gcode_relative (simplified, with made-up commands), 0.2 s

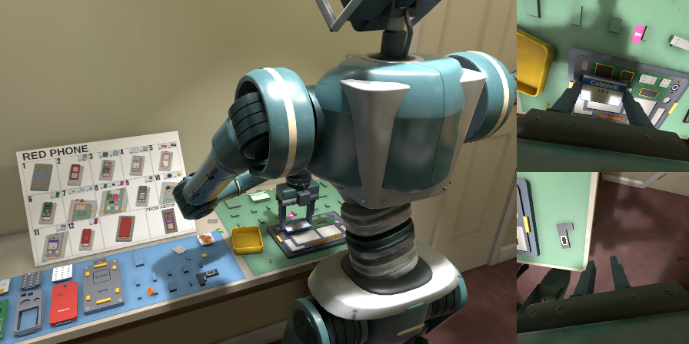R 270 -307 81, 0 0 -100, 40 -92 0, 27. L 315 13 46, 1 0 -100, 0 -100 0, 73. Base. Camera -518 461 656, 84 -34 -44, -37 -93 0

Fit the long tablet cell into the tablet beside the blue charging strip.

T2 G91 G1 X-22.8 Y-10.9 Z-5.7 A0.0 B0.0 C0.1 S62.8
